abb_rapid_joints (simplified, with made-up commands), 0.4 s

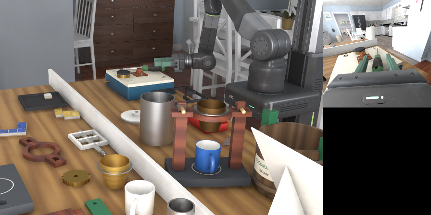R joints 81 62 109 125 82 7, 345 -398 891, 90 -44 -6, -44 -90 0, 52. Torso joints 453. Base. Camera 1314 1323 1403, -47 -81 -34, -87 49 4
MoveAbsJ [80.8,62.5,109.3,124.7,81.9,6.9], v10, fine, tool0;
g_MoveTo 52.5;
Set_torso [452.8];
Set_base [0.0,0.0,0.0];

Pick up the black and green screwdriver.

MoveAbsJ [79.2,66.8,106.5,126.6,82.6,5.4], v80, fine, tool0;
